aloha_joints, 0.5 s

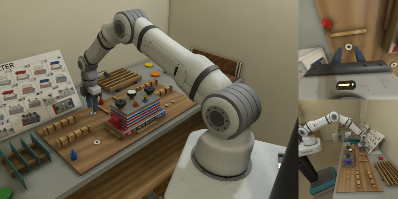R joints 26 66 66 0 48 90, 676 -297 48, 1 0 -100, -90 44 0, 40. Torso joints 589. Base. Camera 55 580 703, 31 -81 -50, -93 -36 1
[0.452, 1.149, 1.146, 0.006, 0.843, 1.567, 0.37, 0.589, 0.000, 0.000, 0.000]

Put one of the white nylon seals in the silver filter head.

[0.450, 1.190, 1.134, 0.006, 0.812, 1.568, 0.37, 0.589, 0.000, 0.000, 0.000]
